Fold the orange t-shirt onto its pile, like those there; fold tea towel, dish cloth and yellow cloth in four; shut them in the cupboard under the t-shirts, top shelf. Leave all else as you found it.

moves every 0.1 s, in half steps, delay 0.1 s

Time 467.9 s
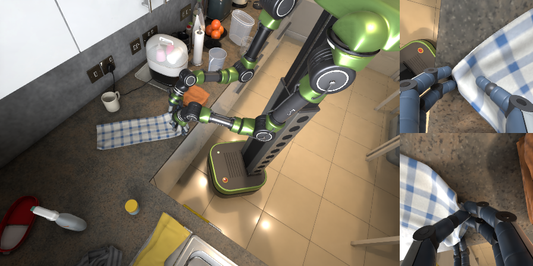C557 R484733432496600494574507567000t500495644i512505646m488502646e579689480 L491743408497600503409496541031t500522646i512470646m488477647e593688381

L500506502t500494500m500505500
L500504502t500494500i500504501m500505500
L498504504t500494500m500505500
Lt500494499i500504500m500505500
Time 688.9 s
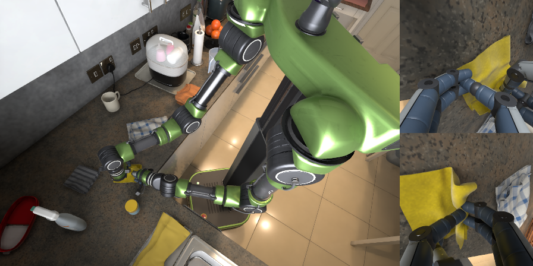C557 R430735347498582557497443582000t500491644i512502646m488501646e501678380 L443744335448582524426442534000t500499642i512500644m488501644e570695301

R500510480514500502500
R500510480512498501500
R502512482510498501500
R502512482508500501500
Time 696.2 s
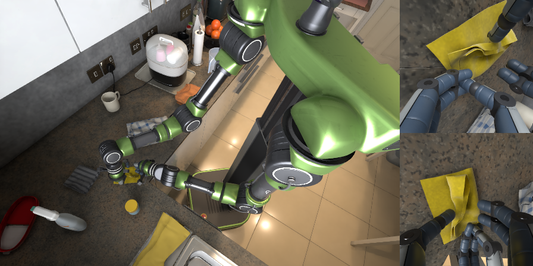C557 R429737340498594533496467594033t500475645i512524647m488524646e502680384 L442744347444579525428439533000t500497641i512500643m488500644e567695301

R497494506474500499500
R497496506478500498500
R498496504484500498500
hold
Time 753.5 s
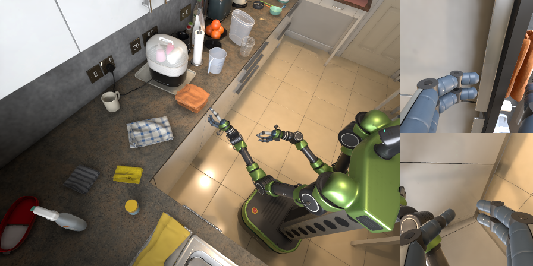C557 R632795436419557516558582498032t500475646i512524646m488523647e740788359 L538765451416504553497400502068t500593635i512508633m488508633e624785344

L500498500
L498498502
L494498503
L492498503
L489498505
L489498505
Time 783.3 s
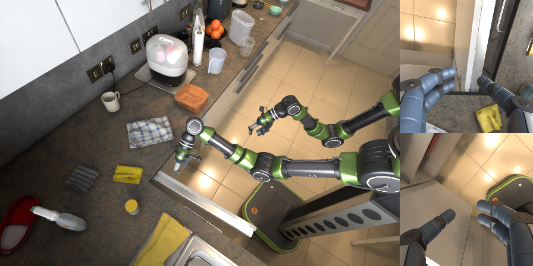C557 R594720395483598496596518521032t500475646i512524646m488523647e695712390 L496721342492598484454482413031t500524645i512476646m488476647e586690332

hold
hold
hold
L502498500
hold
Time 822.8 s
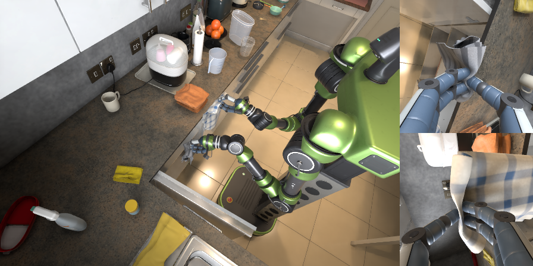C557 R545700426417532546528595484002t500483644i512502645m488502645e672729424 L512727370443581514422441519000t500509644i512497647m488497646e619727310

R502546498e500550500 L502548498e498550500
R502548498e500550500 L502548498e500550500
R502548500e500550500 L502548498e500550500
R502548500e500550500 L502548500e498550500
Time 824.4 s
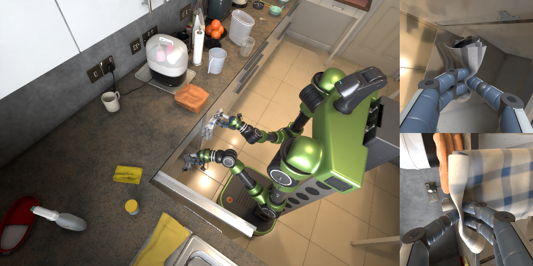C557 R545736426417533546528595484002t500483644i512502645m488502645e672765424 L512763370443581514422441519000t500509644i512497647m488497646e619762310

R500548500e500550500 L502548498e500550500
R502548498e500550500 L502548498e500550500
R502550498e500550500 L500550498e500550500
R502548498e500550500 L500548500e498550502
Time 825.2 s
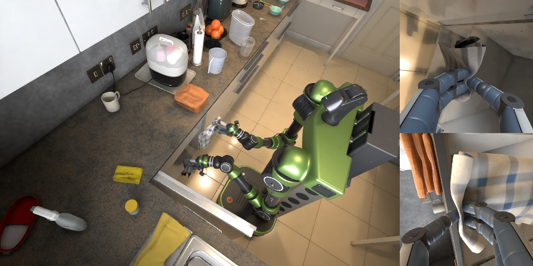C557 R545754426417533546528595484002t500483644i512502645m488502645e672783424 L512781370443581514422441519000t500509644i512497647m488497646e619780310

R500548500e500550500 L502548500e498550500
R502548500e500550500 L502548500e500550500
R502548498e500550500 L500548498e498550500
R502548498e500550500 L500548498e498550500
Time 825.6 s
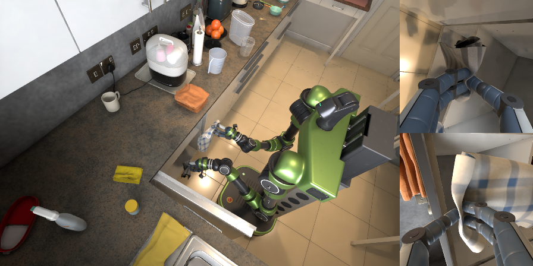C557 R545763426417533546528595484002t500483644i512502645m488502645e672792424 L512790370443581514422441519000t500509644i512497647m488497646e619789310

R502546500e500550500 L500546500e498550502
R502542500e498550500 L502542500e496550502
R502536500e496550498 L502536500e494552503
R500528500e496540498 L502528500e496542504
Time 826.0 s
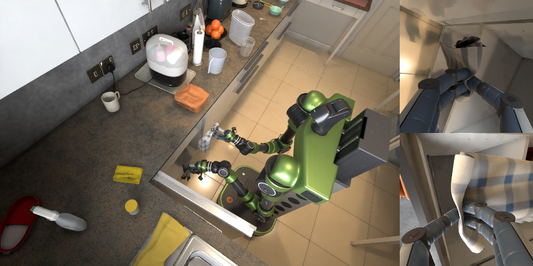C557 R545771426417533546528595484002t500483644i512502645m488502645e672801424 L512798370443581514422441519000t500509644i512497647m488497646e619798311

R500520500e498528500 L500520500e496528502
Le498512500
R502504498
hold
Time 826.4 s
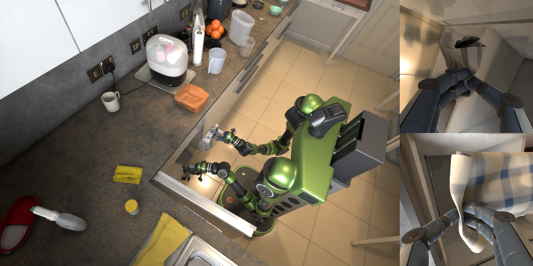C557 R545774426417533546528595484002t500483644i512502645m488502645e671806423 L511802370443581514422441519000t500509644i512497647m488497646e618804311

hold
hold
hold
hold
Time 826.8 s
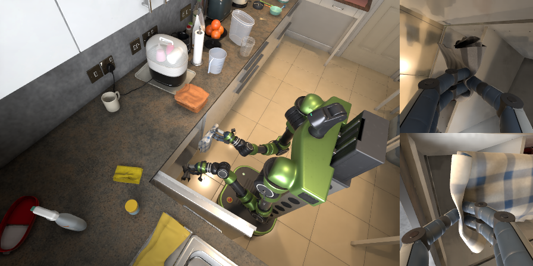C557 R545774426417533546529595484002t500483644i512502645m488502645e671806423 L511802370443581514422441519000t500509644i512497647m488497646e618804311

hold
hold
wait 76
R491502507502500502500
R476506514502502504500
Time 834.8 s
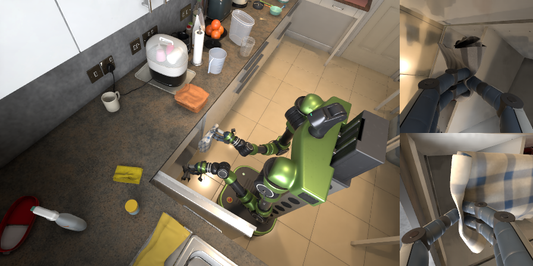C557 R545775426417533546528595484002t500483644i512502645m488502645e671806423 L511802370443581514422441519000t500509644i512497647m488497646e618804311

R457512523503504506500
R442516530503504506500
R434518537503504506500
R431516539503504506500
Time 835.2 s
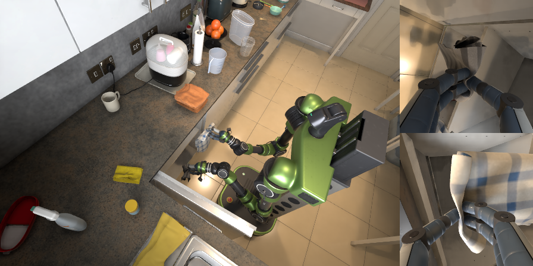C557 R537777430417529548525596486002t500483644i512502645m488502645e667807421 L511802370443581514422441519000t500509644i512497647m488497646e618804311

R431514541503504506500
R431514539503502506500
R431512541503502506500
R431510541
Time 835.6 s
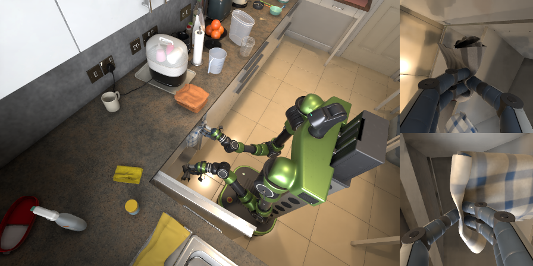C557 R524780438417525550521597487002t500483644i512502645m488502645e657807419 L511802370443581514422441519000t500509644i512497647m488497646e618804311

R433506543502502504500
R433504543502502504500
R433502541
R431502541
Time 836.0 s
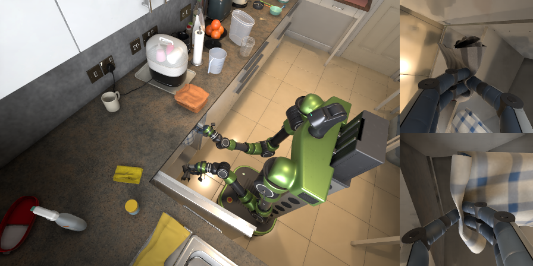C557 R511781445417522551519598488002t500483644i512502645m488502645e646806418 L511802370443581514422441519000t500509644i512497647m488497646e618804311

R431500543
R431500545
R433498545
R433498545
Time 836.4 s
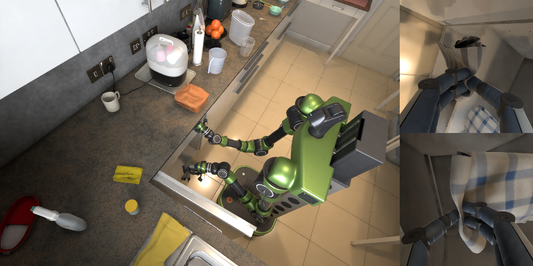C557 R498782453417522551518598488002t500483644i512502645m488502645e634804420 L511802370443581514422441519000t500509644i512497647m488497646e618804311

R433500543
R433500543
R433500543
R433498545
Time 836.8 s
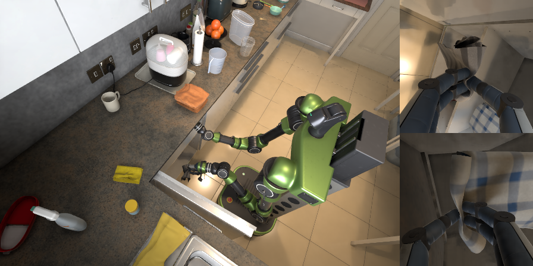C557 R486782461417522551518598488002t500483644i512502645m488502645e622800422 L511802370443581514422441519000t500509644i512497647m488497646e619804311

R433498545500500502500
R433498543
R433498543
R431498543
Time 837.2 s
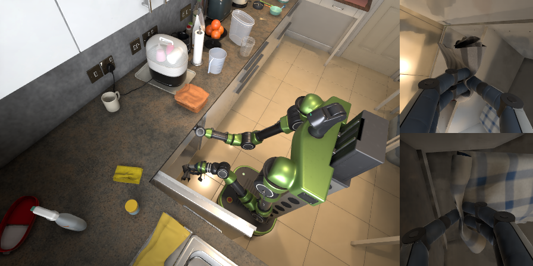C557 R473782469417521552518598489002t500483644i512502645m488502645e610793426 L511802370443581514422441519000t500509644i512497647m488497646e619804311

R431500545
R433498545
R433500543502500500500
R435498543
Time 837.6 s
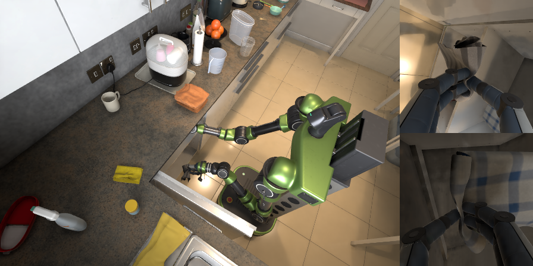C557 R460782477417521552518598489002t500483644i512502645m488502645e597783430 L511802370443581514422441519000t500509644i512497647m488497646e619804311

R446498536
R459498526
R478498514
hold
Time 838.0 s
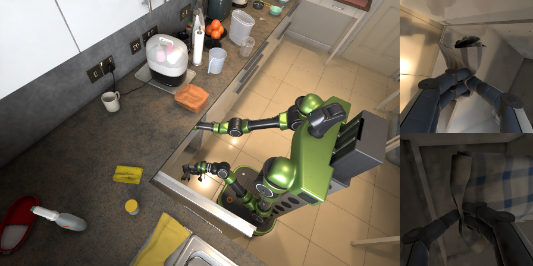C557 R451782483417520552517598490002t500483644i512502645m488502645e583767435 L511802370443581514422441519000t500509644i512497647m488497646e619804311

hold
hold
hold
hold
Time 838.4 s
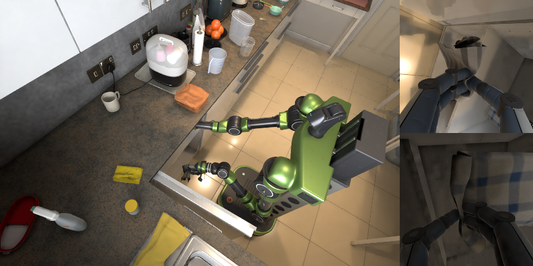C557 R450782483417520552518598489002t500483644i512502645m488502645e581763435 L511802370443581514422441519000t500509644i512497647m488497646e619804311

hold
hold
hold
hold
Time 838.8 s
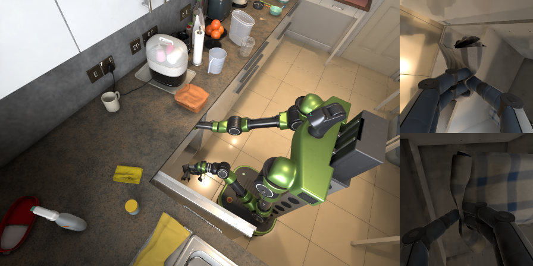C557 R450782483417521552518598489002t500483644i512502645m488502645e581763435 L511802370443581514422441519000t500509644i512497647m488497646e619804311

hold
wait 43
R506504499498500500500
R509510495496500498500
R515520492494500495500
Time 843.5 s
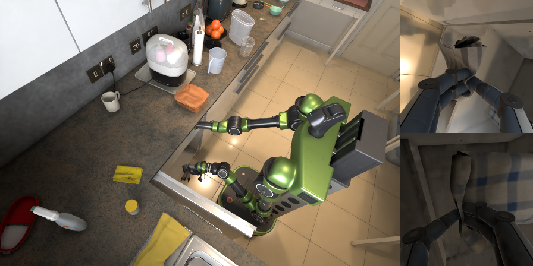C557 R450783483417521552518598489002t500483644i512502645m488502645e581763435 L511802370443581514422441519000t500509644i512497647m488497646e619804311

R519526490495500493500
R524530486495500491500
R526528485495500491500
R528526483493498491500
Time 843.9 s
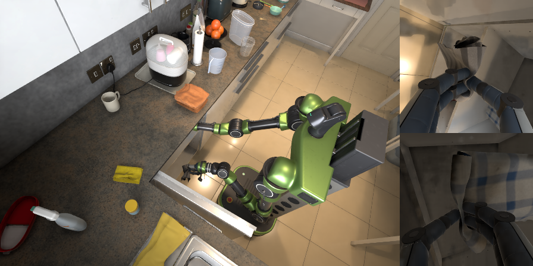C557 R453787481418526551522597486002t500483644i512502645m488502645e585770434 L511802370443581514422441519000t500509644i512497647m488497646e619804311

R530526481493498491500
R532524481493500491500
R532524479495500491500
R532524479495500491500
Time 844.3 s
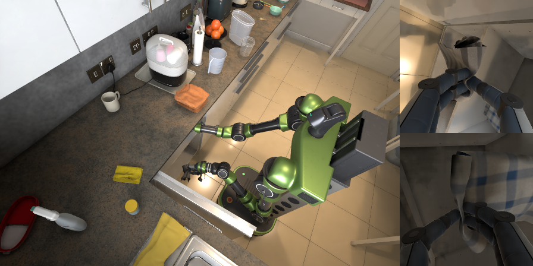C557 R458793478419533549527595482002t500483644i512502645m488502645e592778432 L511802370443581514422441519000t500509644i512497647m488497646e619804311

R532524481495500491500
R532522481493500491500
R532524481493500489500
R532524481493500489500
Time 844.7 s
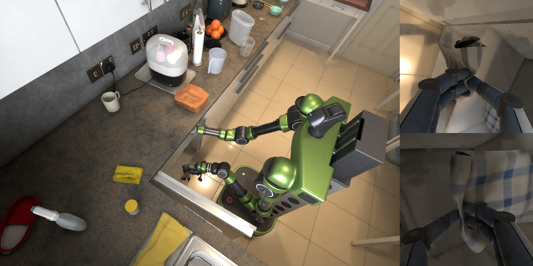C557 R463797475421539548533592479002t500483644i512502645m488503645e598784430 L511802370443581514422441519000t500509644i512497647m488497646e619804311

R530524481493500489500
R530526481493500489500
R530528481493500489500
R530526483493500489500
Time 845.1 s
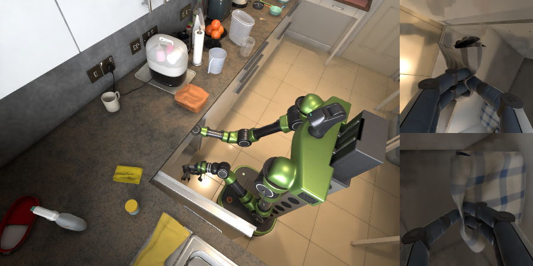C557 R468802471424546546539589475002t500483644i512502645m488503645e603788428 L511802370443581514422441519000t500509644i512497647m488497646e619804311

R530526483493500489500
R528526483493500489500
R530528483493500489500
R528526483493500489500
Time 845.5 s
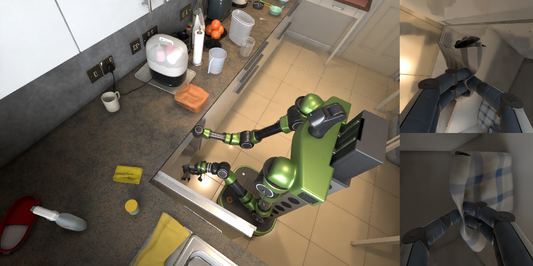C557 R474808468428553544545585472002t500483644i512502645m488503646e608792426 L511802370443581514422441519000t500509644i512497647m488497646e619804311

R530526483493500487500
R528526483491500487500
R530528483491500487500
R528528483491500489500
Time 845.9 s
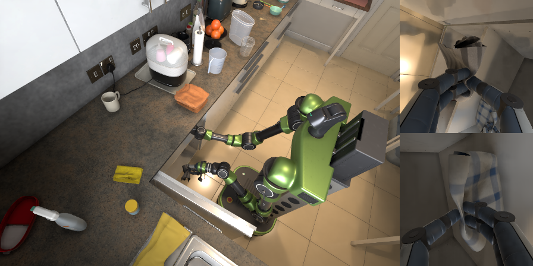C557 R479813465432560542551580468002t500483644i512502645m488503646e611794425 L511802370443581514422441519000t500509644i512497647m488497646e619804311

R528528483493500489500
R528528483493500489500
R528528483493500487500
R528528483491500487500
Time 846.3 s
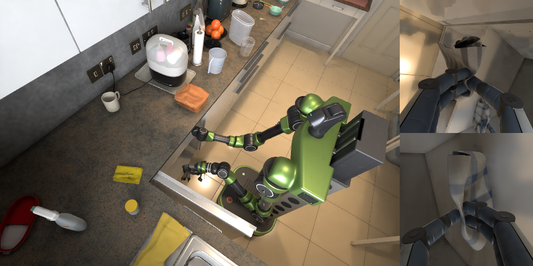C557 R484819462436567539557575465002t500484644i512502645m488503646e615796424 L511802370443581514422441519000t500509644i512497647m488497646e619804311

R528528483491500487500
R528528483491500487500
R528528485491502487500
R528528483491500487500
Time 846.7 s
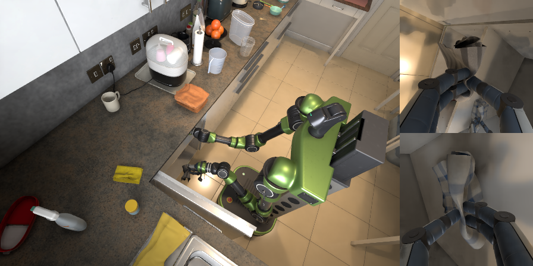C557 R488824459442573535562568461002t500484644i512502645m488503646e618798423 L511802370443581514422441519000t500509644i512497647m488497646e619804311

R528528483493500489500
R530526481493500489500
R530524483493500489500
R526520485495500491500
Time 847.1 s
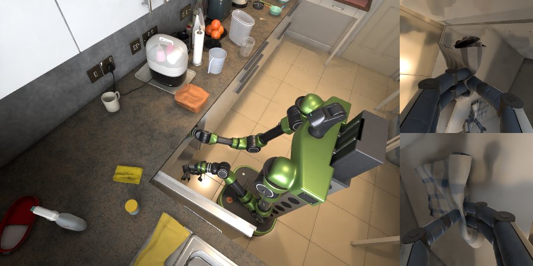C557 R493829456448579532567561458002t500484644i512502645m488503646e621799423 L511802370443581514422441519000t500509644i512497647m488497646e619804311

R519514488497500494500
hold
hold
hold
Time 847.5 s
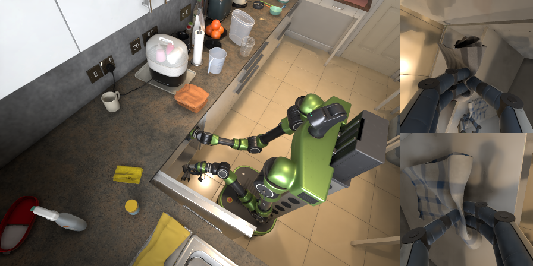C557 R497832454451582530570557457002t500484644i512502645m488503646e623800422 L511802370443581514422441519000t500509644i512497647m488497646e619804311

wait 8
R502502498
R504504498t500522490i500485492m500484491
R504506498t500509497i500501498m500500497
R506504499t500497501i500515501m500514500
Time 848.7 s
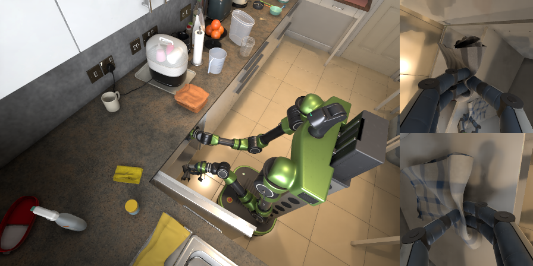C557 R497833453451582530570557457002t500484644i512503646m488503646e623800422 L511802370443581514422441519000t500509644i512497647m488497646e619804311

R506504499t500493502i500518501m500518501
R506502497t500491502i500518501m500518501
R506500497t500494501i500509500m500509501
R509498495t500498500i500502500m500502500
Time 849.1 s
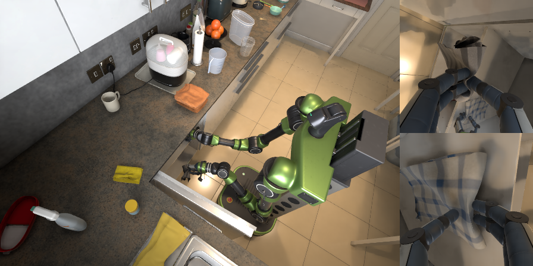C557 R498834453451582530570557457023t500479645i512519647m488520646e624800422 L511802370443581514422441519000t500509644i512497647m488497646e619804311

R513498493
R517498490
R519496488
R524494485
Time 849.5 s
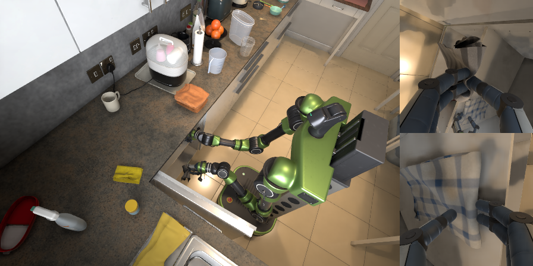C557 R500834452451582530570557457028t500477645i512522647m488522646e626801422 L511802370443581514422441519000t500509644i512497647m488497646e619804311

R528496483
R532494479
R537490478
R539486478
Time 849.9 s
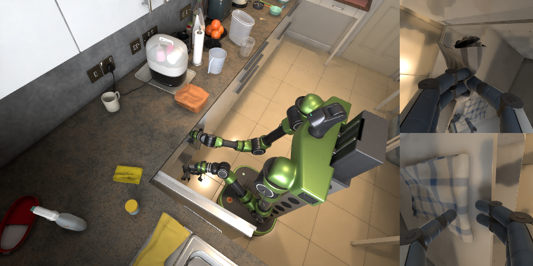C557 R504833449451582530570557457028t500477645i512521647m488522646e630803421 L511802370443581514422441519000t500509644i512497647m488497646e619804311

R539482476
R537478476
R537472478
R534468480
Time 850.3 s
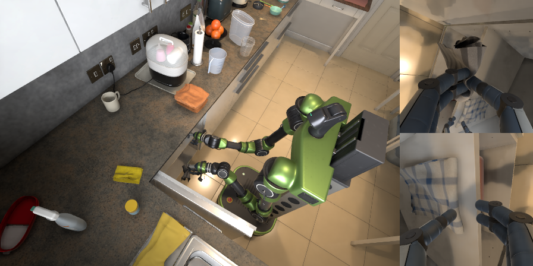C557 R511831445451582530570557457028t500477645i512521647m488522646e637805419 L511802370443581514422441519000t500509644i512497647m488497646e619804311

R530470483
R522474486
R513484493
R506492497
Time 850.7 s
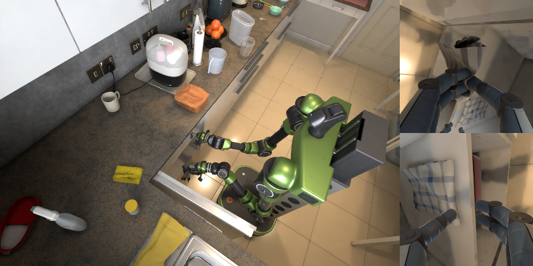C557 R516825442451582530570557457028t500477645i512521647m488522646e641806419 L511802370443581514422441519000t500509644i512497647m488497646e619804311

hold
hold
R504496496502500502500 L497500510500502502500
R511492495506500505500 L492500521500504504500
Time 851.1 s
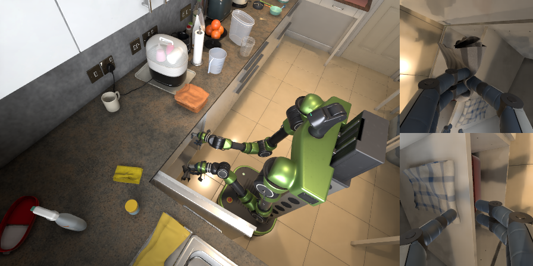C557 R517825441451582530570557457028t500477645i512521647m488522646e641806419 L511802370443581514422441519000t500509644i512497647m488497646e618804311

R519486492509500509500 L481502540501506508500
R523482490511500513500 L474502551501508510500
R527482491510498515500 L467504559503510510500
R527480491512496515500 L463502560503508510500
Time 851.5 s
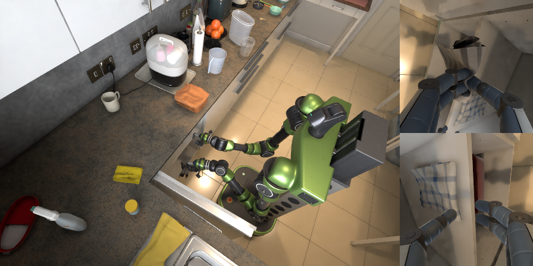C557 R520822440447577534566563460028t500477645i512521647m488522646e645806418 L508802378440578517425437522000t500509644i512497647m488497646e615805313

R527480491510494515500 L459502560505508511500
R527478491510492517500 L457502560505506511500
R527478493508492517500 L456504555505504511500
R527478493508490515500 L454502555503504510500
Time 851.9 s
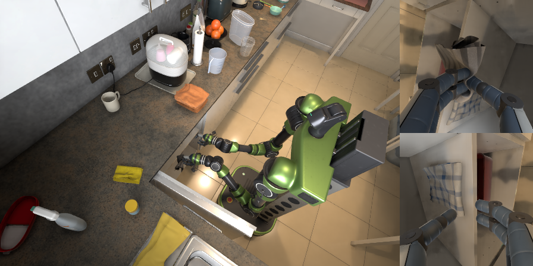C557 R524818439438569536561572467028t500477645i512521647m488522646e654807419 L500803388436574521430432523000t500509644i512497647m488497646e608807318

R527478495506490515500 L452502553503504510500
R527478495506488515500 L450502551503504510500
R526478497504488515500 L448502549503502510500
R525478497502488514500 L447502546503502508500
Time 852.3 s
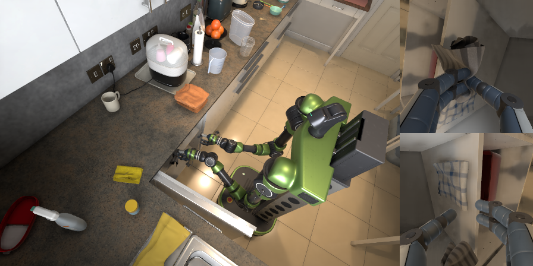C557 R529815438430562535556578474028t500477645i512521647m488522646e662807419 L491804398432569524435428524000t500509644i512497647m488497646e601807325

R525476497500488514500 L445502544503502508500
R525476497501488512500 L445502544503502508500
R525478497503488512500 L443502542503502508500
R522476498503486512500 L443502542503502506500
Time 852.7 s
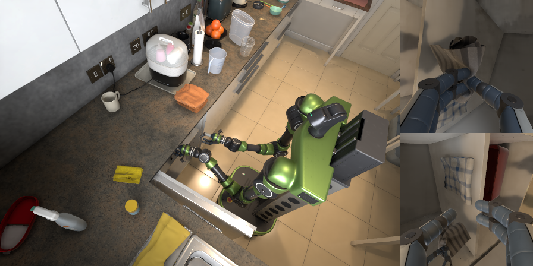C557 R533810437423556530552583478028t500477645i512521647m488522646e670807420 L480804406429566525439425523000t500509644i512497647m488497646e593807332

R522478498503484512500 L441502542503500506500
R522476498503484510500 L441500542503500506500
R522476500503484510500 L441500542503502506500
R522476500501484510500 L443502540
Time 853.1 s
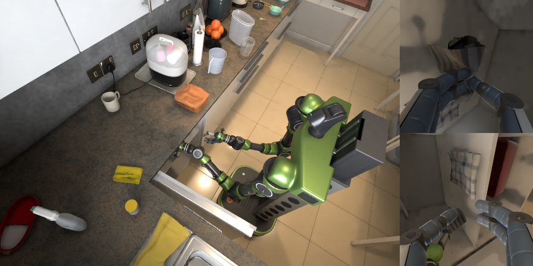C557 R537806437417550523548587484028t500477645i512521647m488522646e676806419 L470805414427562527442422522000t500509644i512497647m488497646e585805339

R522476500501484510500 L443502540502504504500
R522478500503484508500 L441502540
R520478500503484506500 L441500540502504502500
R520478500503484508500 L439500540
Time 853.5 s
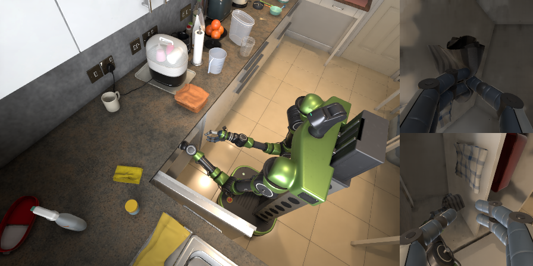C557 R540802437412545515544589490028t500477645i512521647m488522646e682804417 L459805421426561529444421522000t500509644i512497647m488497646e576802346

R520474502503484510500 L439500540500504502500
R520474502503484510500 L439500540500504500500
R520474502503484508500 L442500538500504500500
R518476502501484506500 L442500536500504498500
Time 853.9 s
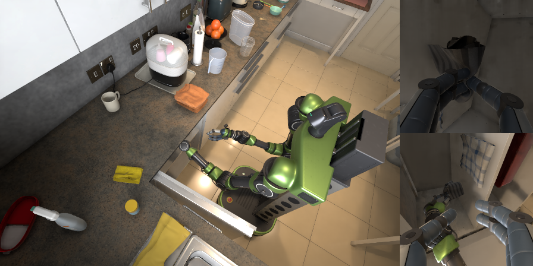C557 R544798437409540507540592496028t500477645i512521647m488522646e685803414 L448806429426560530444420523000t500509644i512497647m488497646e567797353

R516480502502488504500 L452500531498504498500
R512488501502490504500 L463498522
R508492501 L481496512
hold
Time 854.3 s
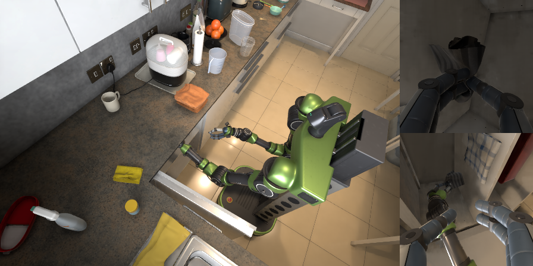C557 R546795437407538500538593500028t500477645i512521647m488522646e686803411 L439806434428562531444421525000t500509644i512497647m488497646e558791359

L500498500
hold
hold
hold
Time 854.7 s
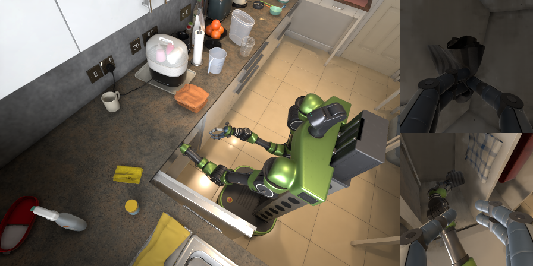C557 R546795437407537500537593500028t500477645i512521647m488522646e686803410 L439806434428562531444421525000t500508644i512497647m488497646e557790359

hold
L500498498
hold
hold
